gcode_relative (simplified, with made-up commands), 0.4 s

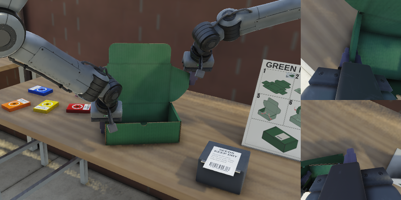R 410 -138 168, 51 -5 -86, -10 -100 0, 0. L 351 173 25, 48 -3 -88, -8 -100 -1, 14. Base. Camera -575 251 525, 90 -22 -39, -22 -98 5

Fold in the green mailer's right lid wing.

T1 G91 G1 X-34.2 Y29.1 Z-0.8
T2 G91 G1 X0.0 Y0.0 Z0.0 A0.0 B0.0 C0.0 S11.0
